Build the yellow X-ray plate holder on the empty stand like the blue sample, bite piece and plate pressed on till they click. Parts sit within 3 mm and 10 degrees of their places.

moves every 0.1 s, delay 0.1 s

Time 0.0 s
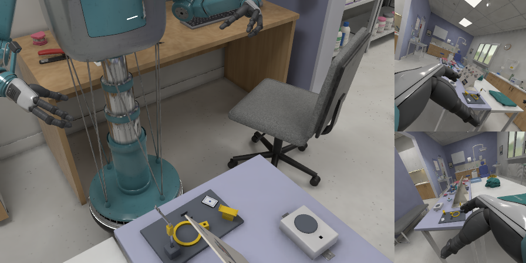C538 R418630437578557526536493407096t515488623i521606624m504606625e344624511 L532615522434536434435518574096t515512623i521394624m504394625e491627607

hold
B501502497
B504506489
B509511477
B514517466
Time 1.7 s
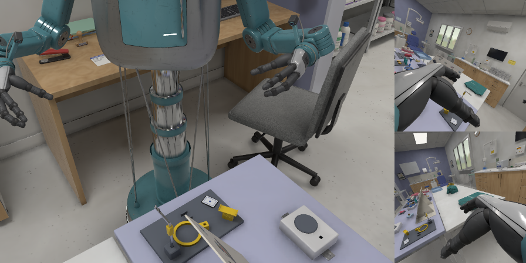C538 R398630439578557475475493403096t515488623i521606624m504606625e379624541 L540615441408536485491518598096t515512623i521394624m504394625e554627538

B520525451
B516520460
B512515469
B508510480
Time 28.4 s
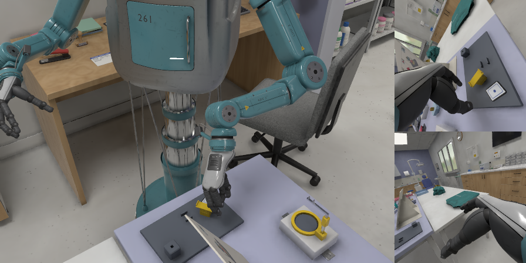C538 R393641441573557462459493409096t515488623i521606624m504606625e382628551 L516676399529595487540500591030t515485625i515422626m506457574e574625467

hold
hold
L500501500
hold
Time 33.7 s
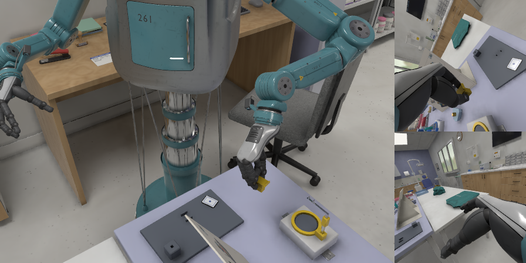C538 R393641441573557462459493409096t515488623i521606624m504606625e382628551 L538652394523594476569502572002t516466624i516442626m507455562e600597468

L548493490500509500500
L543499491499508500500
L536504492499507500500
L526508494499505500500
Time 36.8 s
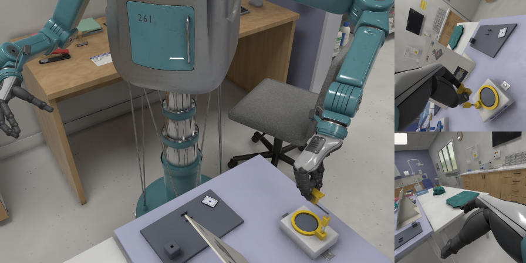C538 R393641441573557462459493409096t515488623i521606624m504606625e382628551 L566657389517594470582504557001t516465624i516443625m507455564e608579472

L500507500i509540474m500500499
L500509500
L501511500
L501513500
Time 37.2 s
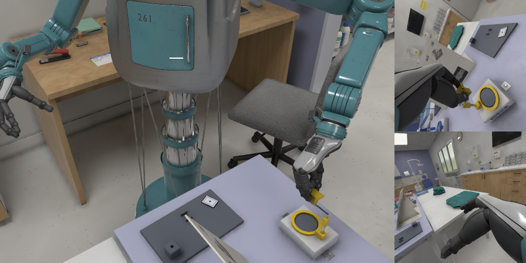C538 R393641442573557462459493409096t515488623i521606624m504606625e382628551 L565657389517594469582504557000t515465624i516443625m507455563e608580472

L501515501
L502517501
L501501498500500500500
hold
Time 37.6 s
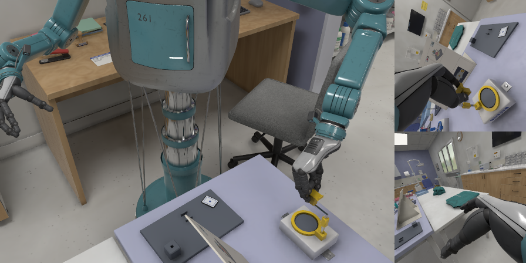C538 R392641442573557462459493409096t515488623i521606624m504606625e382628551 L565658388517593468582505557000t515464623i516443625m507455563e608581472

hold
hold
hold
hold
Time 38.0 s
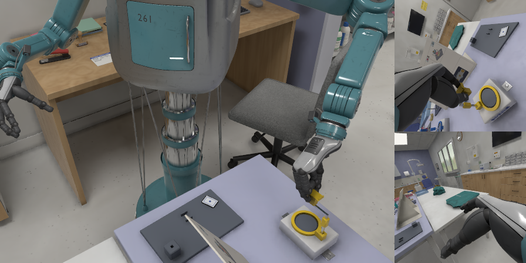C538 R393641442573557462459493409096t515488623i521606624m504606625e382628551 L565657388517593468582505557000t516464624i516443625m507455563e608580472

Lt504464482i508535480
Lt503468485i506531485
Lt501487496i502510497m500500502
Lt500515504i499478503m500503504
Lt499536502i498461500m500503507
Lt498540500i498462499m499501506
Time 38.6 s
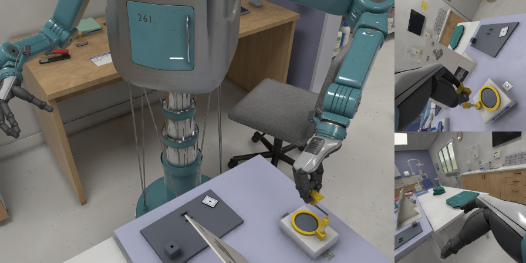C538 R393641442573557462459493409096t515488623i521606624m504606625e382628551 L565657388517593468582505557009t515469626i516434628m507457566e608580472

Lt500534497i500472496m499500506
Lt501520496i501485496m500498505
Lm500499504
hold
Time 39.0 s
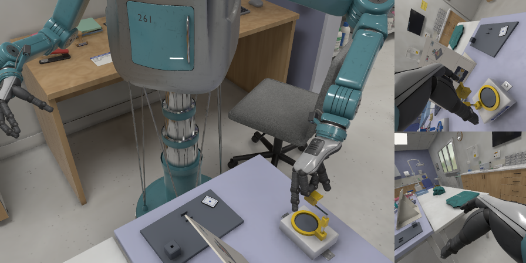C538 R393641442573557462459493409096t515488623i521606624m504606625e382628551 L565658388517593468582505557068t515510624i515397624m506457573e608580472

hold
hold
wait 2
L499497501t500492502i500507502
L498493503t500487502i500515502
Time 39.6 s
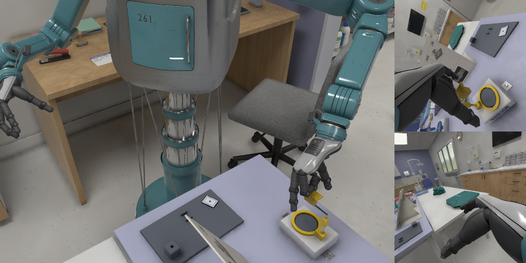C538 R393641441573557462459493409096t515488623i521606624m504606625e382628551 L565658388517593468582505557071t515512623i515395623m506457574e608580472

L495488505501499501500t500485500i500518496
L490484507t500488496i500513493
L481485510502497502500t500490490i500511485
L472489513503496503500t501488484i501511487
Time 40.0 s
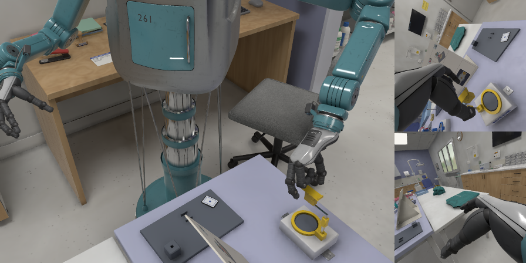C538 R393641441573557462459493409096t515488623i521606624m504606625e382628551 L562652390516594469581505558044t515495622i515415619m506457574e609576472

L464497515504495503500t501490486i501505492
L459504516505494504500t500495492i501503496
L457509516506493505500t500496496i501502498
L456513515506492505500t499499500i500501499
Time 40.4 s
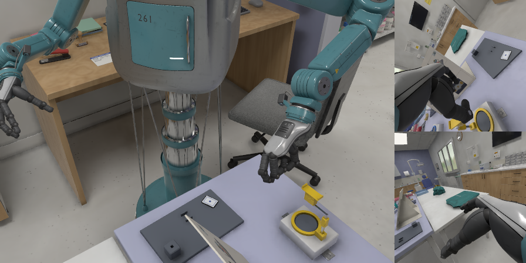C538 R393641441573557462459493409096t515488623i521606624m504606625e382628551 L547652397514596476576505565029t516484608i516423608m506457574e608581472

L457517515506492504500t500490497i501509497m500500498
L458521515506493504500t500498499i500502499m500500499
L460525514506493505500i500499500m500500501
L463528513505493505500t500503501m500500501
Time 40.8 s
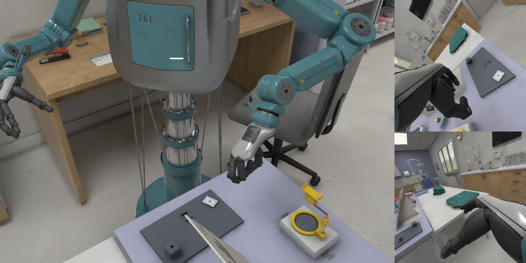C538 R393641441573557462459493409096t515488623i521606624m504606625e382628551 L528660404509599486567504574021t516478606i517429606m506457573e600599470

L467532512505493504500
L471536511505493504500
L476538509505493504500
L480536507505494504500
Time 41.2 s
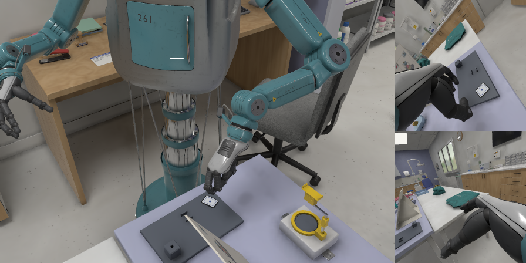C538 R393641441573557462459493409096t515488623i521606624m504606625e382628551 L514674409504600495559502581025t516481607i517425607m506457574e589616471

L486531505504495504500
L492525504502497502500
L496515502501498501500
L499507500
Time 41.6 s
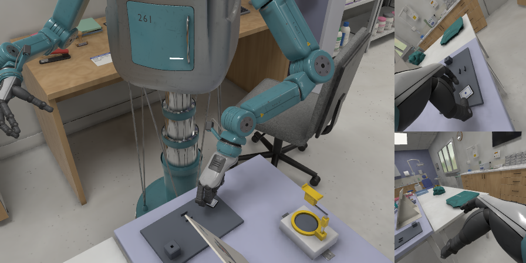C538 R393641441573557462459493409096t515488623i521606624m504606625e382628551 L509685411500600500554500584025t516481607i517425607m506457574e581624474

L500502499
hold
hold
hold
L500500500
hold
L501500500
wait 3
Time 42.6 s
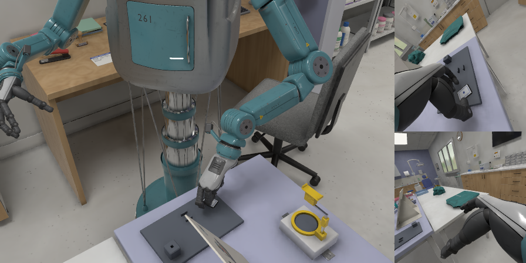C538 R393641441573557462459493409096t515488623i521606624m504606625e382628551 L509687411500600500553500585025t516481607i517425607m506457574e580625474

L500504500t501496500i500504501
L500508500
L500509500499500500500i500505500
L500508500i501505500
Li501505500
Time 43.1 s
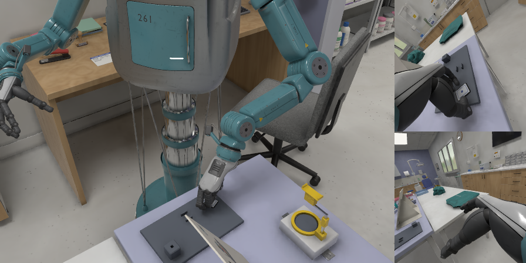C538 R393641441573557462459493409096t515488623i521606624m504606625e382628551 L509689411500600500553500585020t517478607i517428608m506457574e579626475

L500502500t500497500i501505500
Li500505500
Lt500496500i500505500
Lt500500499i500501499
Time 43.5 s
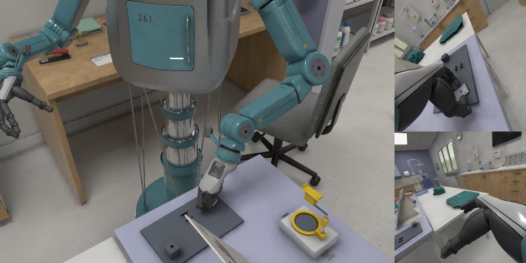C538 R393641441573557462459493409096t515488623i521606624m504606625e382628551 L509691411500600499553501585015t517476607i517434608m506457574e579626475

L501501500t500497498i500503498m500500497
Li501503498
Lt500496499i501505499m500500497
Lm500500497
Lm500500497
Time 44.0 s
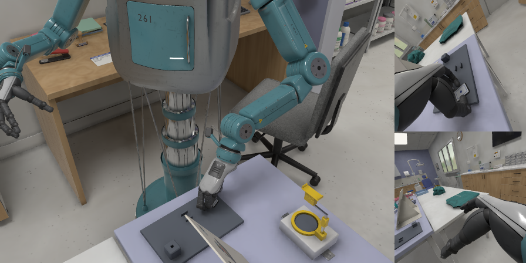C538 R393641441573557462459493409096t515488623i521606624m504606625e382628551 L509691411500600499553501585015t517475607i518433608m506457571e579626475

Lm500500497
L500500500
L501497500t500497498m500500497
L503491499500501500500
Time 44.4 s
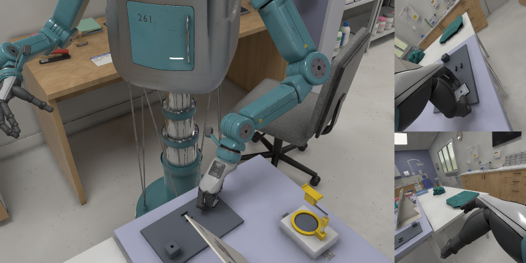C538 R393641441573557462459493409096t515488623i521606624m504606625e382628551 L509691411500600499553501585015t517475607i518434608m506456568e579626475

L506484497500502500500
L511474494500504499500i501505497m500499498
L517467492500505499500
L523463490501507499500
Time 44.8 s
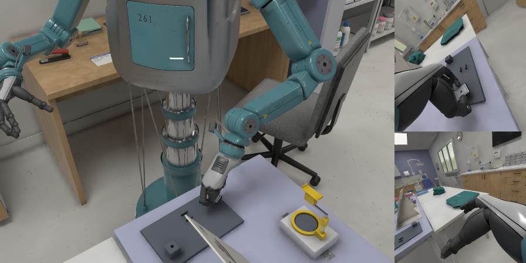C538 R393641441573557462459493409096t515488623i521606624m504606625e382628551 L511686410500600500555500584015t517475607i518434609m506456566e583622473

L528462488501508499500
L532463486500508500500
L534465485500507500500
L536468484500507499500
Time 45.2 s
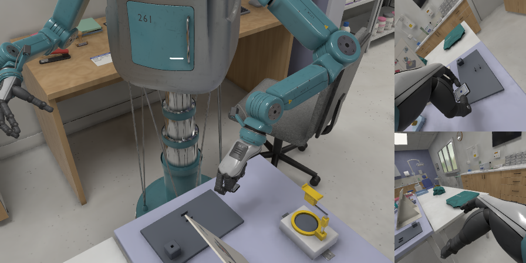C538 R393641441573557462459493409096t515488623i521606624m504606625e382628551 L523668405502600500564499577015t517475607i518434608m506455564e594608468

L538470484500508499500
L540473483500508499500
L542476482500507499500
L544481481501507499500
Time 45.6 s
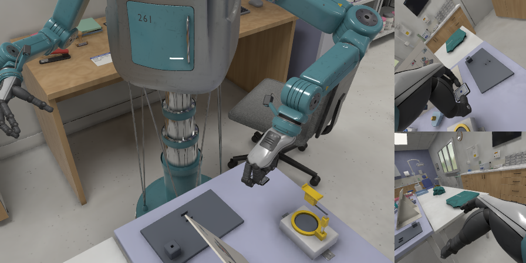C538 R393641441573557462459493409096t515488623i521606624m504606625e382628551 L540655398503600499573498569015t517475607i518434608m506455564e603592467

L544486481501508500500
L540494483500507500500
L534502486500506499500
L524507490500505499500
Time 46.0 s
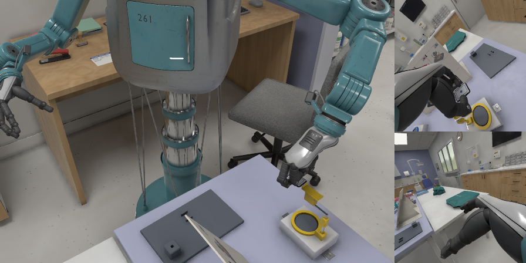C538 R393641441573557462459493409096t515488623i521606624m504606625e382628551 L558649390503600499579498561015t517475607i518434608m506455564e604586467

L515509494500503499500
L507507497
L502504499
L500502500
